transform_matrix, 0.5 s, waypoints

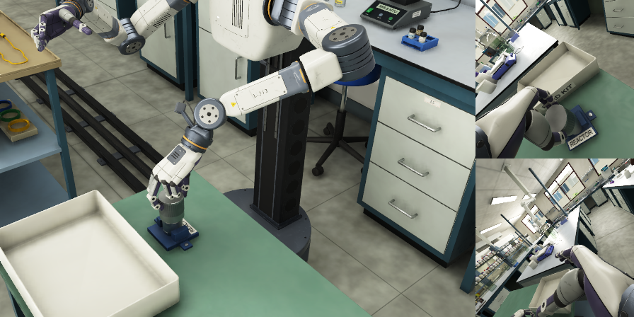R 613 -57 1170, 10 98 -15, 99 -9 7, 96, tips 15 -12 123, 21 106 124, 4 106 125, -13 107 122, -28 104 102. L 588 372 911, 0 1 -100, -100 3 0, 50, tips 15 -15 124, 24 -79 126, 5 -79 125, -10 -42 56, -22 -42 51. Camera 1097 1234 1710, -52 -64 -57, -78 62 2
right matrix: -0.060 0.993 0.098 0.613 0.158 -0.087 0.983 -0.057 0.986 0.075 -0.152 1.170; gripper: 0.096; thumb: 0.015 -0.012 0.123; index: 0.021 0.106 0.124; middle: 0.004 0.106 0.125; ring: -0.013 0.107 0.122; little: -0.028 0.104 0.102
left matrix: -0.030 -1.000 -0.002 0.588 -1.000 0.030 0.008 0.372 -0.008 0.002 -1.000 0.911; gripper: 0.050; thumb: 0.015 -0.015 0.124; index: 0.024 -0.079 0.126; middle: 0.005 -0.079 0.125; ring: -0.010 -0.042 0.056; little: -0.022 -0.042 0.051

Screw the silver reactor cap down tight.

right matrix: -0.060 0.993 0.098 0.613 0.158 -0.087 0.984 -0.057 0.986 0.075 -0.152 1.171
left matrix: -0.577 -0.816 -0.004 0.589 -0.816 0.577 0.003 0.372 0.000 0.005 -1.000 0.912; gripper: 0.035; thumb: 0.019 -0.052 0.114; index: 0.022 -0.060 0.122; middle: 0.006 -0.059 0.120; ring: -0.010 -0.043 0.056
